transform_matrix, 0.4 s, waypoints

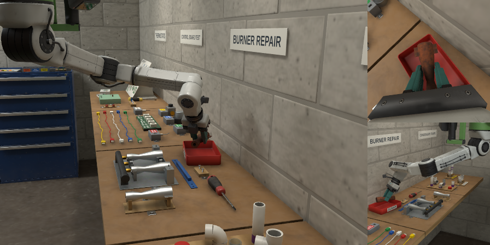R 896 220 76, 32 44 -84, 81 -59 0, 31. Base. Camera 476 -1125 481, 25 94 -23, 97 -25 1
matrix: 0.492 0.808 0.325 0.896 0.675 -0.589 0.443 0.220 0.550 0.001 -0.835 0.076; gripper: 0.031
base: 0.000 0.000 0.000

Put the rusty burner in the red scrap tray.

matrix: 0.496 0.808 0.316 0.895 0.681 -0.589 0.436 0.218 0.539 -0.001 -0.843 0.025; gripper: 0.000
